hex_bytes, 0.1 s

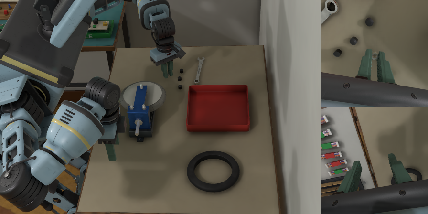R -227 1087 1064, -1 100 0, 9 0 100, 52. L -80 1272 1630, 0 100 -1, -87 0 -50, 12. Base. Camera 1322, -6 66 75, 100 9 0

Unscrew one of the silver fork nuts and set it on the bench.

8008008008008008008647FD7FE8737FB7EB883FFF800800800
